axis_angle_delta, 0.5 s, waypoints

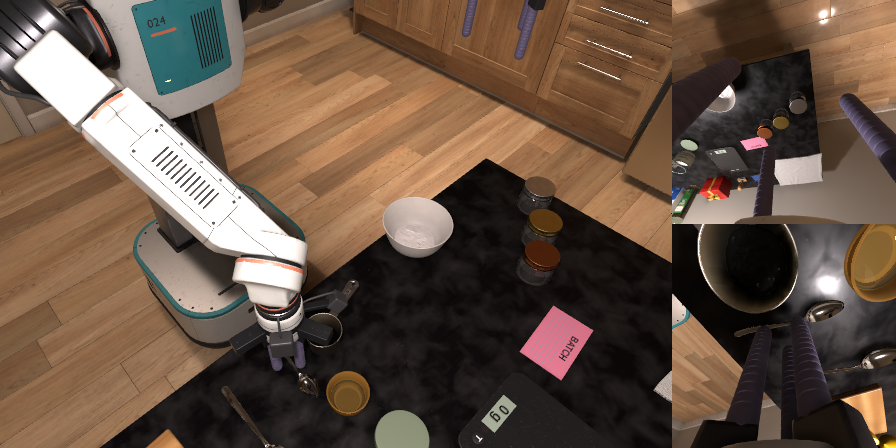R 727 -234 36, 4 -1 -100, 92 40 3, 26. L 632 384 341, 0 0 -100, 0 100 0, 116. Camera 1046 -423 759, -49 46 -74, 68 73 0

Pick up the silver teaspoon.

right position: 0.6 0.8 -0.1; rotation: 0.52 -0.22 0.83 0.8
left position: 0.0 0.0 0.0
